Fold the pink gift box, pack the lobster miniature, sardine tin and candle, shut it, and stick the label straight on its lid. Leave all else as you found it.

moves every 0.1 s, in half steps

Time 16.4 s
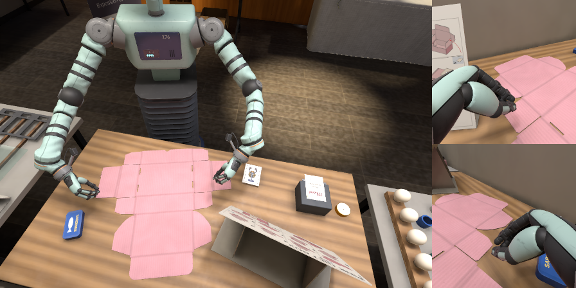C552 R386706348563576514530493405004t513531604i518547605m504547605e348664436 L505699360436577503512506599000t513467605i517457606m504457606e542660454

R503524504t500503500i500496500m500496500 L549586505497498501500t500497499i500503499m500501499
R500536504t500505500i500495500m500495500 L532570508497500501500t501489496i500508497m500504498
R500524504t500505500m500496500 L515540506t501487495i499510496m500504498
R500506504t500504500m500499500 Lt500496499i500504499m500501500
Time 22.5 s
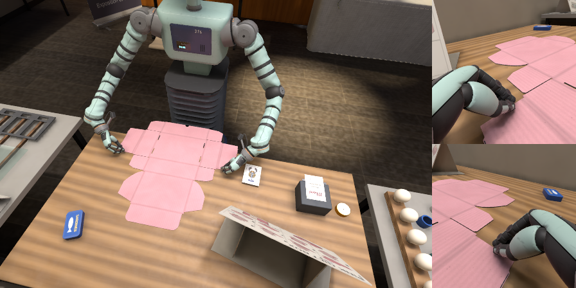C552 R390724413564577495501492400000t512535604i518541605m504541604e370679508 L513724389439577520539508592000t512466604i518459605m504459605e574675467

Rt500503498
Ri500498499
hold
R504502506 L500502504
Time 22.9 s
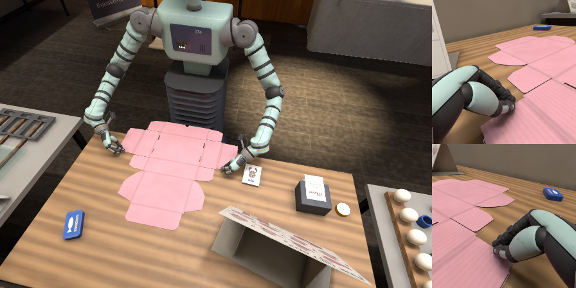C552 R390724413564576495502492400000t511534604i518540605m504540604e370679508 L513724389439576520539507592000t512466604i518459605m504459604e574675467

R504490502 L499490502
R504472497 L499474497
R519448489510500494500t500501499i500502500m500502500 L497462487512488508500t501498499i500502499m500499500
R543434486519500489500t501500500i501504501 L498458481526474516500t501500499i500499500m500498500
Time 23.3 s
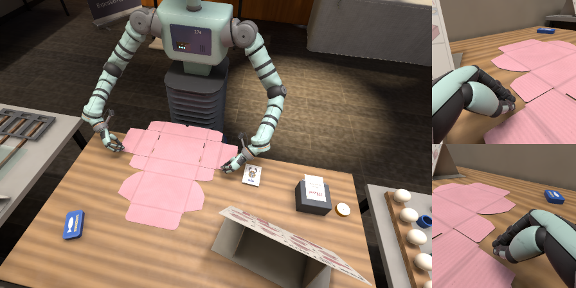C552 R393717411566575499501498400000t511533604i518540605m504541604e368677507 L512719386435573521533502594000t512466604i519459605m504459605e576673466

R571440489522498493500t500493500i502511501m500509500 L497464476533466519500t500506500i500491501m500491501
R593454494521498498500t500495501i502510502m500505501 L495474470535464520500t500502500i500495500m500496500
R606466500516500504500t500494501i500511501m500508501 L493480465536466523500t500506500i499492500m500492500
R607476506512504508500t501498501i499505500m500503501 L490484463536466523500t500502500i499497500m500498500
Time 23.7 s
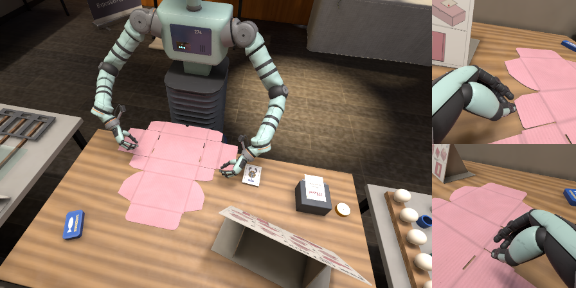C552 R410708410567574509502510401008t511528604i520549606m503548605e366672501 L511713380421558520512482598004t512469604i518452605m504453605e576670461

R606482512507508508500t501494500i499507499m500508500 L487488464536466521500t501506500i499493500m500493500
R604488517504512509500t501498500i499502499m500503500 L484492465536466521500t501502500i500498500m500498500
R603494522501514507500t500495500i499505500m500506500e549536492 L484492465536464523500t500507500i500493500m500493500
R608498526499516506500t500499500i499501500m500501500e565550500 L484494469536464523500t500502500i500498500m500498500
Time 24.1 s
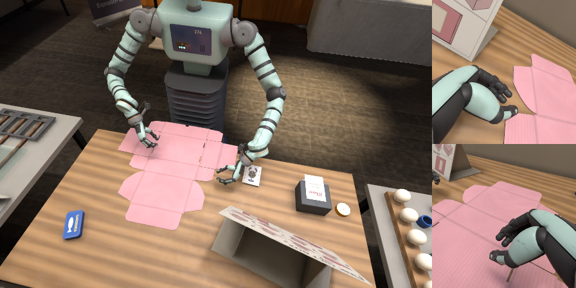C552 R436707413562578506492514401019t512524605i518555606m503555605e373677498 L506711371407537510490452587017t513475604i518446605m504446605e572668455

R610506532495518502500t501494500i499506500m500506500 L485496472536464521500t500507500i500494500m500493500
R608514535491520500500t501500500i500501500m500501500 L485498477536464521500t500502500i500499500m500498500
R600524538485516494500t500495500i500505500m500506500 L482496482536464521500t500507500i500494500m500493500
R588536539480510492500t500490500i500509500m500510500 L479498485536464521500t500509500i500491500m500492500
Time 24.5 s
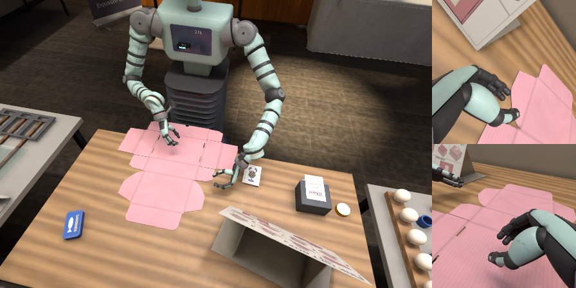C552 R460711419563577491479506402026t513520605i518559606m503559605e391689504 L503711365403521492479428566027t513481604i518441605m504440605e569666451

R567542532476502490500t500485500i500514500m500515500 L473498486536464521500i500492500
R542544524475494487500t500482500i500517500m500517500 L468498488536468523500
R518530514482494491500t500481500i500518500m500518500 L477498493523478516500
R504510506t500482499i500517499m500518500 L489498499m500499500
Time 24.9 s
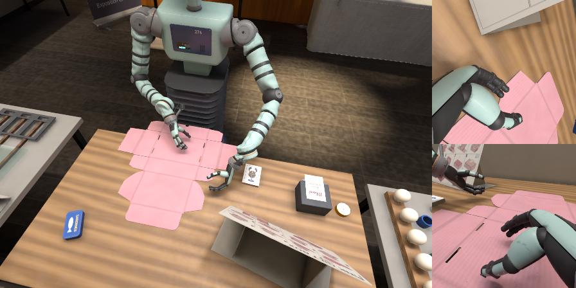C552 R468719423568571482481493402069t512498605i518581606m503580606e398693513 L498711362404512476478413544040t512487604i518434605m504435605e566665448

R499500502498500499500t500488498i500512498
L501496503500500500500
hold
hold
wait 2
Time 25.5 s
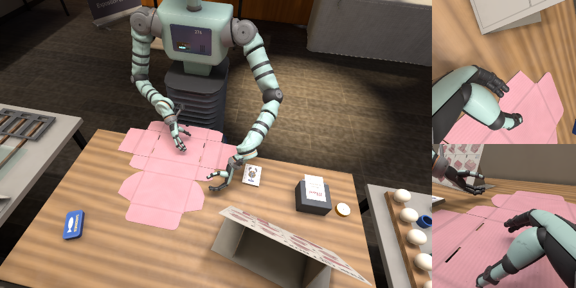C552 R468719423568571482481493402080t512490603i518590604m503589606e398693513 L498711362404512476478413544040t512487604i518434605m504434605e566665448

L496498503
hold
hold
R499508502 L499496502
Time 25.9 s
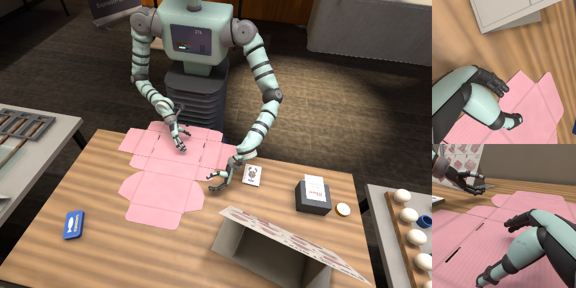C552 R468719423568571482481493402080t512490603i518590604m503589606e398693513 L497711362404512476478413544040t512487604i518434605m504434605e566665448

R499518502
R501520503
R501516503
R499514502
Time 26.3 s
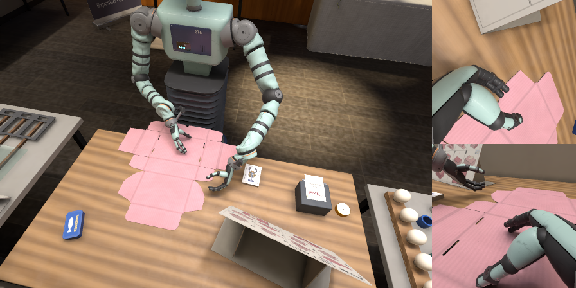C552 R468723423568571482481493402080t512490603i518590604m503589606e398694514 L497711362404512476478413544040t512487604i518434605m504434605e566665447

R499510502497500501500
R500504504490500502500
R500502504483500502500
R502500505478500504500
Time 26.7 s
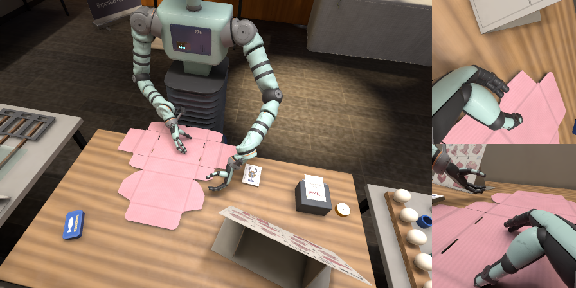C552 R468724423567570476482484403080t515489603i518590604m504590606e399694516 L497711362404512476478413544040t512487604i518434605m504434605e566665447

R501500507475500505500m499500499
R501500507476500503500t497500500
R502500505478502504500t496500500
Rm499500500
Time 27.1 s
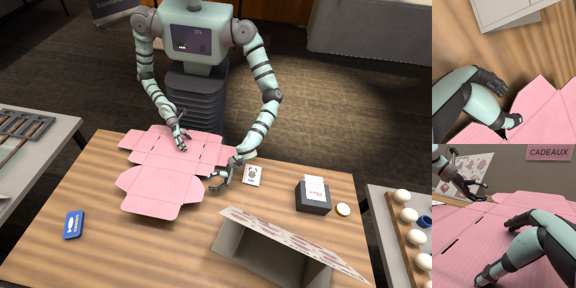C552 R468724424565567464482468407080t514489603i518590604m504590605e404695522 L497711362404512476478413544040t512487604i518434605m504434605e566665447

R499502502495500502500
R499502502t496501500
Rt495501500m499500501
L496498500
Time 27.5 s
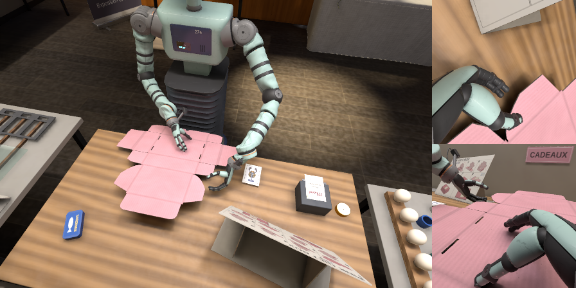C552 R468724424565567464482467407080t515489603i518590604m504590605e404696523 L497711362404512476478413544040t512487604i518434605m504434605e566665447

L474500493
R502502501t494500499 L449500485
Rt494500499m499499500 L439502482503500499500
R500502500500500500500t494500499 L442498486501500498500
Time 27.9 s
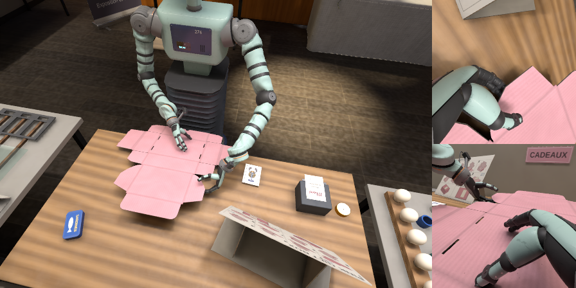C552 R468724424565567464482467407080t514489603i518590604m503590605e404696523 L487712359404512476479413543040t512487604i518434605m504434605e558666444

R499504497507500499500t493501499 L466476496491506495500e489486486
R499504497512500499500t492501499 L488456510480512492500
R499504497517500498500 L501456516474516489500
R500506496521500498500e477494466 L503466520474518489500
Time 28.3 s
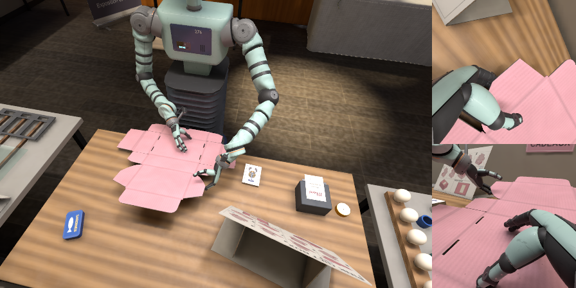C552 R469724424567568470481477404080t511489602i518590604m504591605e402695520 L484704361403515483478422558041t512487604i518433606m504434605e560663442

R498508495526500498500t494502500m499498501 L503470524472518490500
R498508495526500498500 L505470530469520491500
R499508497522498496500m497497501 L506466537466522492500i500504500
R501508498520498497500t495503499 L508464545463522492500m500501500
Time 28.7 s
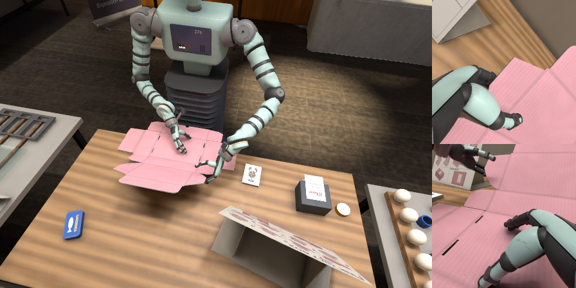C552 R468724423569570481480493402080t510489603i518590604m506591604e399694514 L486698368402520494483440578042t513487604i518432606m504433605e567662446

R500508500 L514460557458526494500i500505500
R499508502506498501500m495497502 L514456568454530494500i500505499
Rt498503500 L517462576450532497500m500502500
Rt501503500m495496502 L518472579449534498500
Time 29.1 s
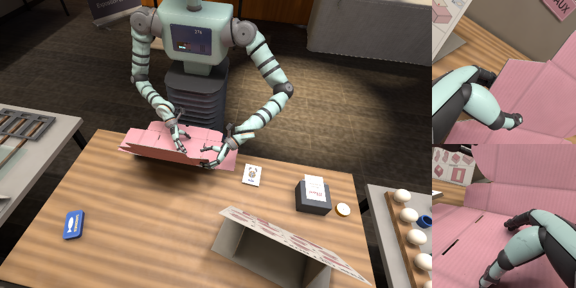C552 R468724423569570483481496402080t509490602i518590604m506591605e398693512 L489691381403523506498468595041t513488604i518434605m504434605e579662455

Rt500503500m494496502 L517482581449534503500m500501500
Rt503502501m494495502 L517492581450532506500i500503500
Rt501501501 L519502582452524509500
R502508501t499501501m493495501 L516512582459516510500
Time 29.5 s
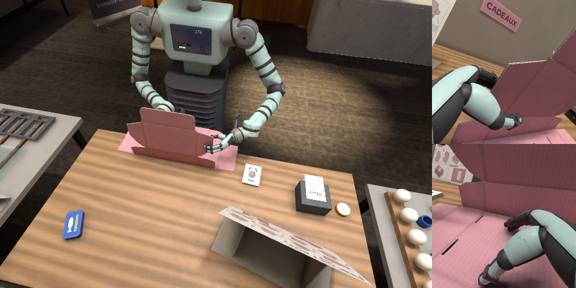C552 R468724423569570483481495402080t512492603i518590604m506591605e398693512 L494690401405525518521509597040t513488604i518435605m504434605e578677476

Rt500498501 L515522580461512509500
Rm493495501 L514528573463510510500
Rt502497500m493494501 L512532565465510511500i500501500m500500499
Rm492494501 L511536557468510510500
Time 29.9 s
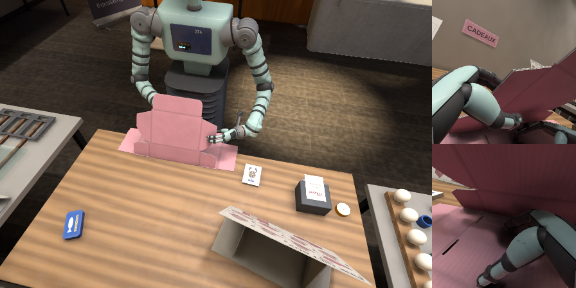C552 R468724423569570483481495402080t512490603i518590604m505591605e398693512 L497696416404523518526537589040t513488604i518436605m504434605e569688495

L509538548473508509500
L508536538476508508500i500500501m500501500
Rm492493502 L502522521i500499500
L498502504m500502500
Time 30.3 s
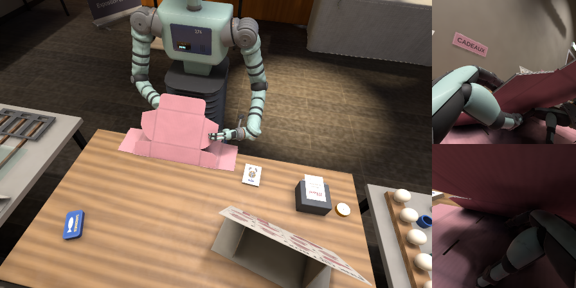C552 R468724423569570483481494402080t513489603i518590604m504591605e398693512 L499703423404521519527550582041t513488604i518436606m503433605e562691501

L494478481513498496500
L490460459527494491500i500499500
Rm493492501 L487454442534492491500m500502500
L486454432539490491500
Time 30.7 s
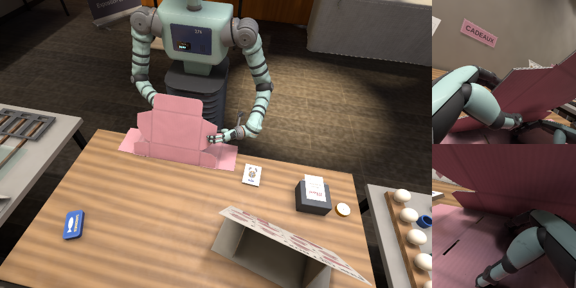C552 R468724423569570483481494402080t513489603i518590604m504591605e398693512 L497695413405523520526531592040t513488604i518435605m504434605e568688495

L484460422541488490500
Rm493492501 L482468417544488489500
Rm493492501 L480478416546482490500
L480488413549476492500
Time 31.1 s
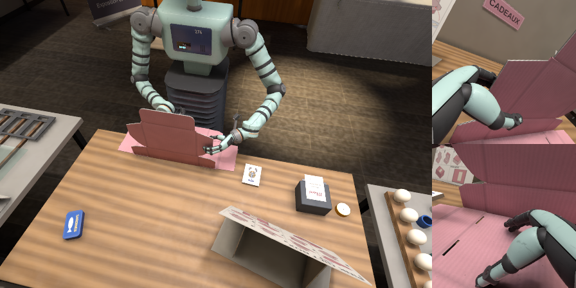C552 R468724423569570483481494402080t513489603i518590604m504590605e398693512 L493690398405524518519501598040t513488604i518435605m504435605e577677474

Rm493492502 L479498415550472494500
L480508420549468496500t500502500i500497500m500497500
L486512436541470499500t500503500m500496500
L493514452534476500500e488450444
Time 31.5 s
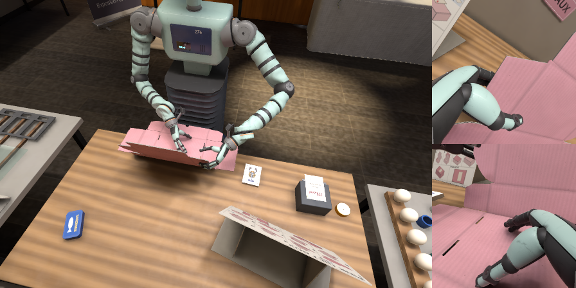C552 R468724423569570483481494402080t513489603i518590604m504590605e398693512 L488692380402522505497463593044t512489604i518432605m503432605e579660454

Rm493492501 L514512464529482501500t500504500i500496500m500496500e493472470
L539510473522486500500t500502500i500498500
L563506483515490501500t500504500i500496500m500496500
L573500493509494500500
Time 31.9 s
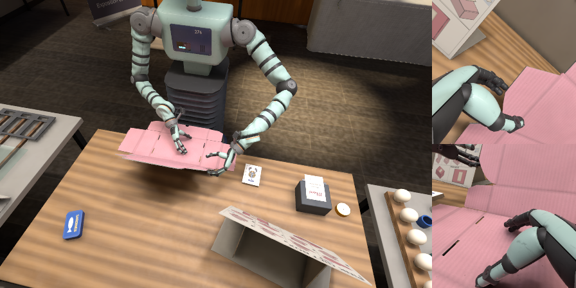C552 R468724423569570483481494402080t513489603i518590604m504590605e398693512 L498694374402521499489450586051t512493604i518429605m503428605e580656451

Rm492491502 L549500501
L517498502
Rm493491502
hold
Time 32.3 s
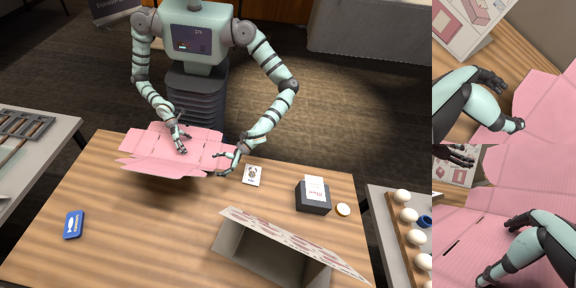C552 R468724423569570483481494402080t513489603i518590604m503590605e398693512 L502694374402521499488449585054t512494604i518427605m503427605e582656454

hold
hold
R498502504 L501500532481514488500t500500501
R499492502 L503502564464526477500t500499500i500501500m500501500
R499482502506500501500m494491501 L502504580457530474500
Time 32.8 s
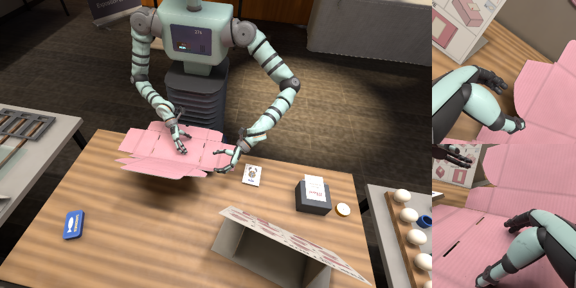C552 R469723422569571483481495402080t513489603i518590604m500588606e398693512 L503696381405529505493462592054t512494605i518427605m503427605e586656458

R498478504506496505500t500501500i500499500m496492500 L501506586458530472500m500500501
R496474498505488512500m501499499 L499510589459530470500m500501500
R498470495504482518500i500499500m504505499 L498512591460530468500t500498500
R499474493502478521500m505507499 L497514593460530468500t500499500i500501500
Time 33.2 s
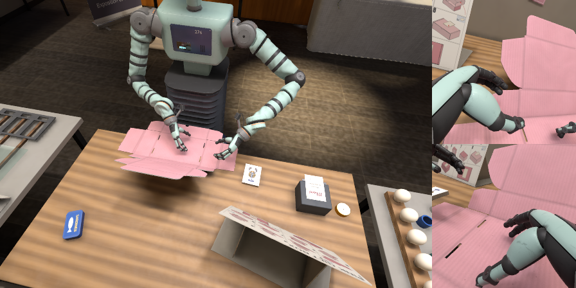C552 R468718422563577491489497401080t513490603i518588604m499583606e394691506 L504699400416553512509493599052t512493604i518428605m503428605e593654467

R498478490501476521500t500501501i500499501m505504500 L496516595459530470500
R498478490500474518500m503502500 L494518594459530470500i500501500m500501500
R497482492500474518500m502500500 L495518592459530470500t500499500m500500501
R497486492498474517500 L496520590459530470500i500501500m500501500
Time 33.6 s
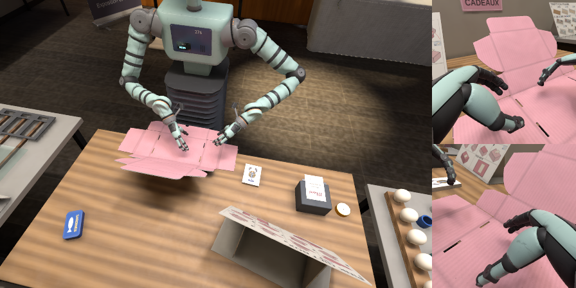C552 R468715420552586502509497400080t513491604i518587605m503587606e389685493 L505704419433574508532519593050t512492604i518429605m503429605e597658481

R497488492498474517500t500502501i500498501m500499500 L495522588459528470500
R498490490496474516500i500499500 L494524585459528470500i500501500m500502500
R498492490495472513500i500498501m500498500e485462454 L494524582459530470500t500499500m500501500
R499494493495472513500t500506502i500498501m500499500e486462457 L494526578459528470500i500501500m500501500
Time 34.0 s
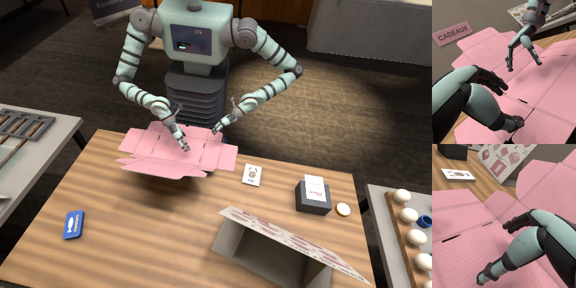C552 R467713418540591509529497404079t513493604i518584606m503586606e385677483 L505710437452588494557536574048t513491604i518430605m503430605e598661496

R497496492494472512500t500501500i500501499 L491528574459528470500
R497496492494472512500t500504501i500499500m500499500 L491528570458528472500t500499500i500501500m500501500
R497496492494472512500t500511502i500496501m500496500 L490530562458528472500
R498498490494472512500t499500500i500501499m500498500 L489532557457526471500t500495500i500503500m500502500
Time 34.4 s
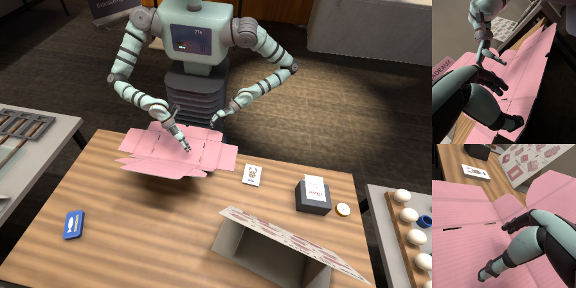C552 R467713416528595512549497413071t513499606i518580607m503584606e384670476 L504717452468591473578541546047t513491604i518431605m503431605e597664508

R498500490492472512500t500503501i500502500 L489534553457524471500t500499500i500501500m500501500
R497502492491472513500t500494498i500506498 L488536545457524469500i500501500
R497504492491474513500t500498500i500504499m500499500 L485538537456524468500
R499506493491474513500t500509501i500496501m500495500 L483536525457524469500
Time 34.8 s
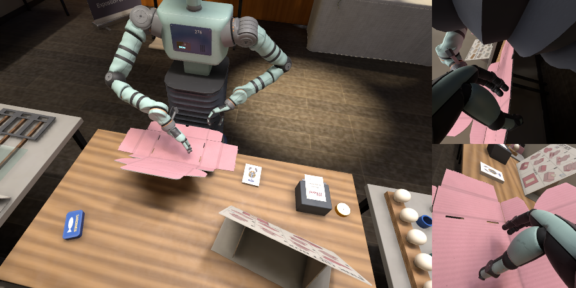C552 R466714414516598511567497426073t513498605i518584606m503583606e385665470 L502725460481583447593533517044t513489604i518432605m504432605e591668520

R499506493492474512500t500498499i500500499m500499500 L485532517462522469500
R499504497495484506500t500503501i500497501m500499500 L491518509476512481500
Rt500512501i500492501m500496500
Rt501523500i500487501m500493500 L499498502498500499500
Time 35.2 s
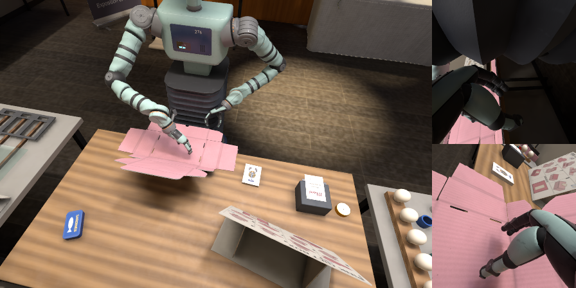C552 R466716412509599508575498434064t513503607i517578607m504580606e386663468 L500729462486574434598521502044t513489604i518432605m504432605e587672524

R499498502i500488501m500493500
Rt500485497i500510497m500505499
Rt499477498m500508500
hold
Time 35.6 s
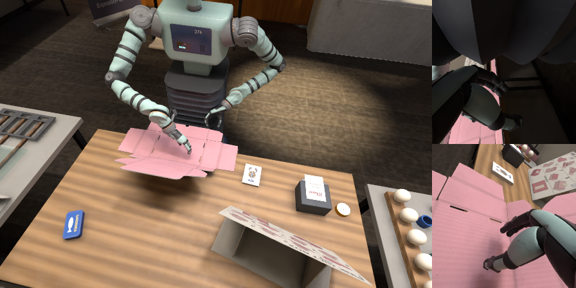C552 R466716412509599508575498434061t513505606i517578606m503580605e386663468 L500730462486574434598521502044t513489604i518432605m504432605e586672524

Rm500503500 L502498501
Ri500501500
hold
hold
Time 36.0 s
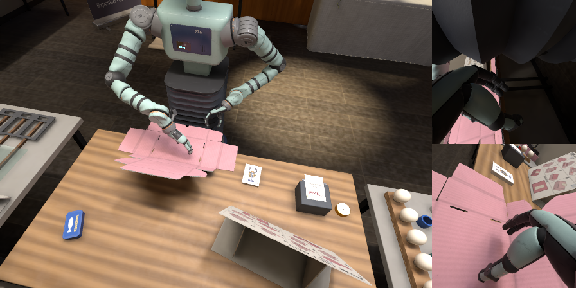C552 R466716412510599508575498434074t513496605i518583605m503583605e386663468 L500730462486574434598521503044t513489604i518432605m504432605e587672524

R498504499495488506500 L492512498483510485500
R499510497490476511500 L485528494465518468500
R501514498488472510500 L482530486458522463500
R499514497488476510500 L483524480464520466500
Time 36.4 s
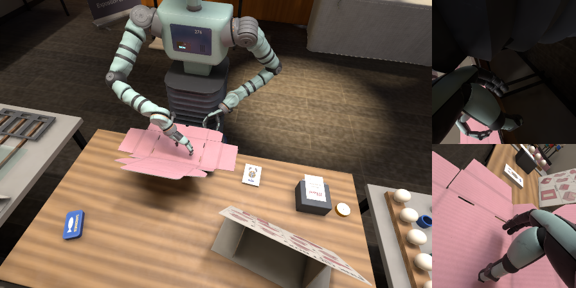C552 R465719411502600502585500448074t513496605i517583605m503583605e388662466 L497735459490558419599498487044t513489604i518432605m504432605e582676524

R500508500493486505500 L489512486477512479500
R499500502 L496502498
hold
L501498503
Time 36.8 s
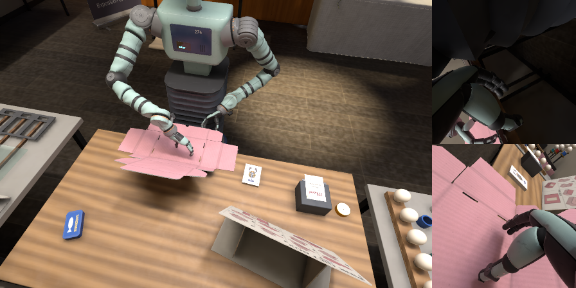C552 R465720411500600500587500451074t513496605i517583605m503583605e388662466 L497736457491553415598492484044t513489604i518432605m504432605e580678523

R499498502 L500498500
R499508502 L496502491
R500518504 L489506481
R498520504 L489506478
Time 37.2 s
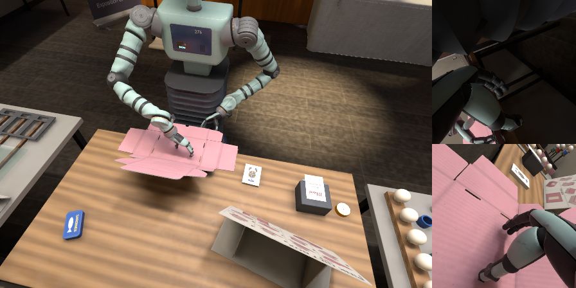C552 R465722411500600501587500451074t513496605i517583605m503583605e389663466 L496737455491553416598492484044t513489604i518432605m504432605e579679521

R499516502 L492504480
R501514503 L495502484
R501512503499498502500 L496496487
L499474497503500499500
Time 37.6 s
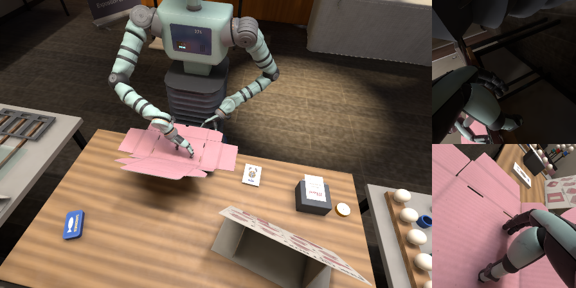C552 R465725411501600499587499452074t513496605i517583605m503582604e390665467 L494737451491553416598492484044t513489604i518432605m504432605e578681516

L502448505
L500438504507498499500
L498438499512498499500
Rm501501502 L497442487512500499500
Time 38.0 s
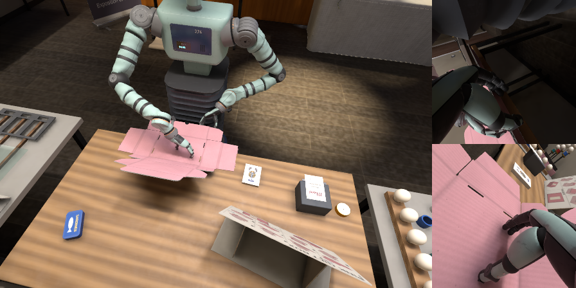C552 R466724411500600499587499452074t512495604i517583605m503582604e390665467 L494725452492558419598491484044t513489604i518432605m504432605e585677509

R496510503502500501500 L497446480512500499500
Rm501502502 L493450474513498497500
Rt501502500 L491456469514498498500m498501500
Rm501503501 L491462464513498497500
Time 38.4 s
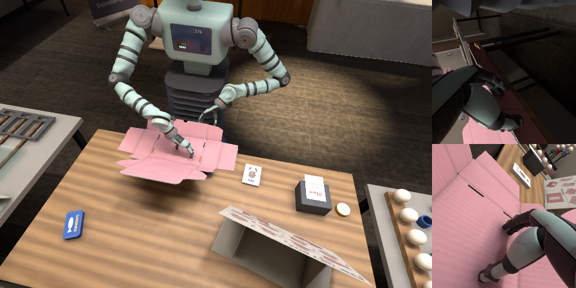C552 R465724411501600499587499451074t513495604i517583605m503582605e390664467 L493716447494566425598490484044t513489604i518432605m505432605e587675496

L492468460511498497500
L491474457510498494500
Rm501503501 L491480452510496494500m497500500
L489486452510496494500
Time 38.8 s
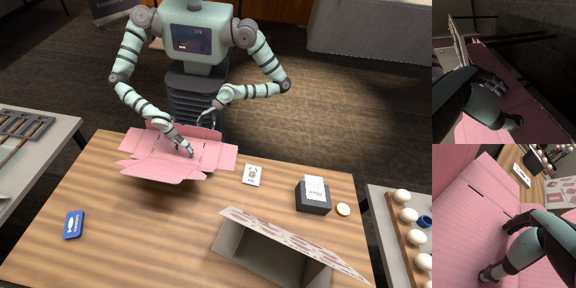C552 R465724411501600499587499451074t513496604i517583605m503583605e390664467 L492712438499572431598487484044t513489604i518432605m504432605e585674483

L490492450509496491500
L491498452509496491500
L492504455510498494500
L491512457510498494500
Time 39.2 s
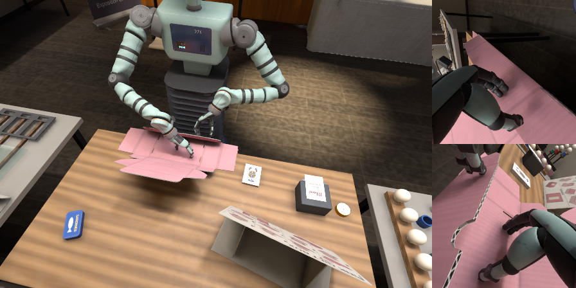C552 R465724411501600499587498451074t513496604i517583605m503583605e389665467 L490712430504577437597482484044t513489604i518432605m502433605e581673471

L493516461508496493500
L497510476
Rt500501501 L499502493
L503490511495500504500m500498501
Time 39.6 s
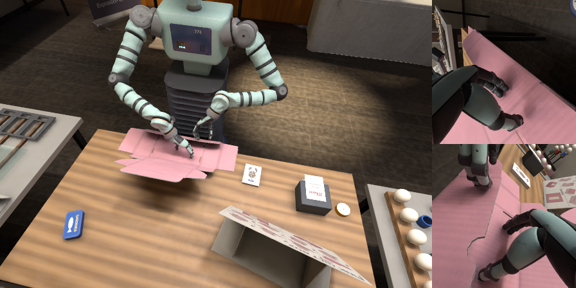C552 R465724411501600499587498451074t513496605i517583605m503583605e389665467 L489714427506579438597480484044t513489604i518432605m502433605e578672467

L508482529491500509500
Rt499500500 L511484544488500510500
L512492551486502511500m501497501
L510502555486502511500
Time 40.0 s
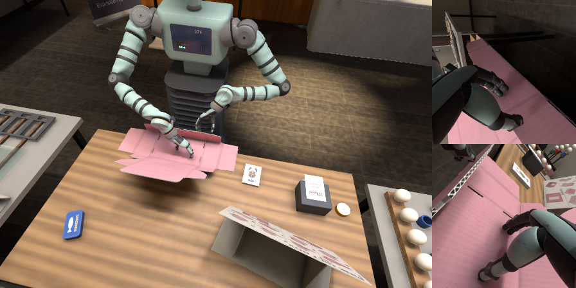C552 R465724411501600499587498451074t513496605i517583605m503583605e389665467 L491711436499573432598486484045t513489604i518432605m503432606e583673477

L510510555486500511500
Rt499500499 L511520553486502511500
L511530548486502509500m500501499
L509534543488502505500
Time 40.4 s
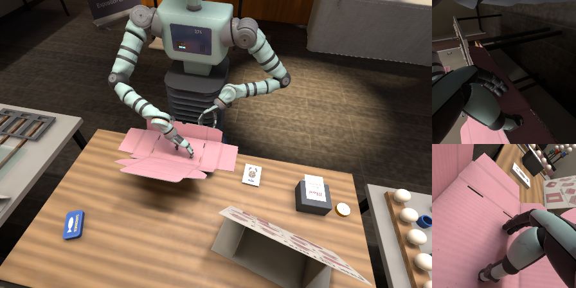C552 R465724411501600499587498451074t513496604i517583605m503583605e389665467 L493716447494566425598491484045t513489604i518432605m503431605e587674494

Rt499500500 L506532537492500503500
L504520522
hold
Rt499499500 L500500500
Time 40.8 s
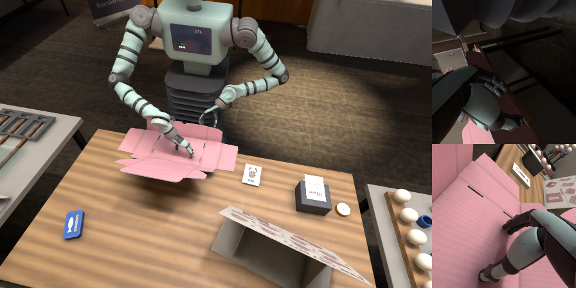C552 R465724411501600499587498451074t513496604i517583605m503583605e389665467 L494720451493564423598492485045t513489604i518432605m503432605e587675502

hold
hold
Rm501502500
R500508504 L526502507505490503500i500499500
R500502504 L570512521515472506500
